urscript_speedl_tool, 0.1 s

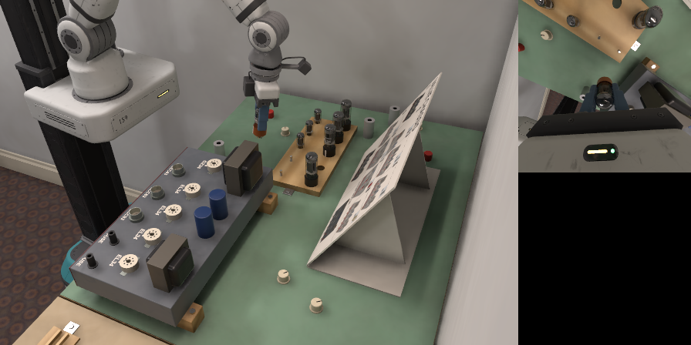R -31 637 990, -13 99 2, 18 5 -98, 27. Base. Camera 795, -3 62 78, 100 6 0

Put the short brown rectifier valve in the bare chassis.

speedl(in_tool([-0.217, 0.054, -0.090, 0.05, 0.03, 0.72]), a=5)
rq_move(255)
set_base([0.000, 0.000, 0.00])
